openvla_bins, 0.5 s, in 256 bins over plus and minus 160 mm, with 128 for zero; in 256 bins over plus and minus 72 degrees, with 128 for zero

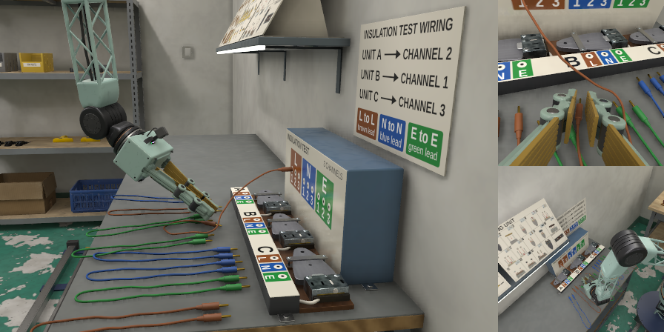R -106 103 1066, 76 65 -6, -27 23 -94, 16. Base. Camera 404, 1 -97 -24

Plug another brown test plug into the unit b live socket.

122 142 133 128 128 128 23 128 128 128
